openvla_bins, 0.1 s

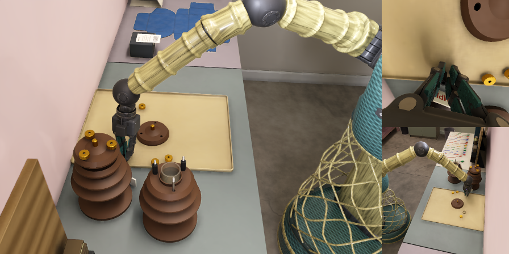R -225 88 1240, -10 85 52, 96 22 -17, 13. Base. Camera 1765, 5 -72 -69

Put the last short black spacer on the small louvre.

128 126 126 128 128 128 19 128 128 128
